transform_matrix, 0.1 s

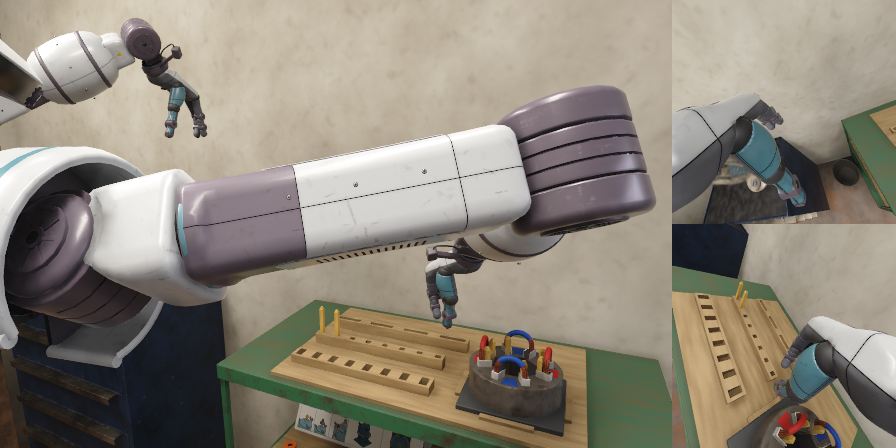R 650 -529 175, 3 0 -100, 87 49 2, 12, tips 21 35 153, 23 81 155, 8 54 93. L 771 180 592, 0 0 -100, -100 0 0, 119, tips 21 14 152, 30 -130 154, 6 -130 154. Base. Camera -310 -597 582, 93 30 -20, 30 -95 -3
right matrix: -0.487 0.873 0.029 0.650 0.873 0.487 -0.002 -0.529 -0.016 0.024 -1.000 0.175; gripper: 0.012; thumb: 0.021 0.035 0.153; index: 0.023 0.081 0.155; middle: 0.008 0.054 0.093
left matrix: 0.001 -1.000 0.001 0.771 -1.000 -0.001 0.001 0.180 -0.001 -0.001 -1.000 0.592; gripper: 0.119; thumb: 0.021 0.014 0.152; index: 0.030 -0.130 0.154; middle: 0.006 -0.130 0.154
base: 0.000 0.000 0.000

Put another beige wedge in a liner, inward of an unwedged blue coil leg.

right matrix: -0.611 0.792 0.022 0.673 0.792 0.611 0.007 -0.474 -0.008 0.022 -1.000 0.172; thumb: 0.022 0.034 0.153
left matrix: 0.001 -1.000 0.001 0.771 -1.000 -0.001 0.000 0.180 0.000 -0.001 -1.000 0.592
